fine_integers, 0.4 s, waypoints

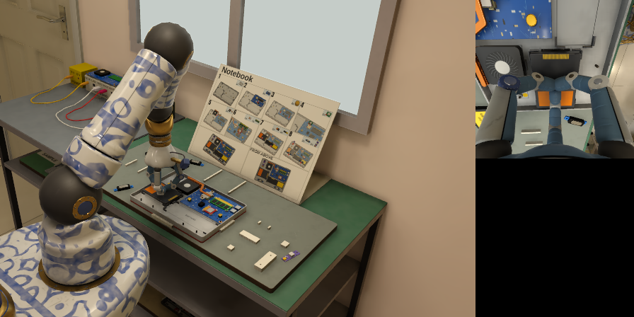R 434 141 35, -3 -10 -99, -86 51 -2, 0, tips 0 -7 131, 6 3 132, -9 6 133. Base. Camera -360 -677 812, 70 50 -50, 61 -79 7
43357,14093,3499,15151,-26583,1075,0,0,-652,13124,570,307,13171,-889,601,13295,0,0,0

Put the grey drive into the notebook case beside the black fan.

43357,14093,1899,15145,-26532,1105,0,0,210,12499,-542,-301,12181,721,-362,12053,2,3,-1
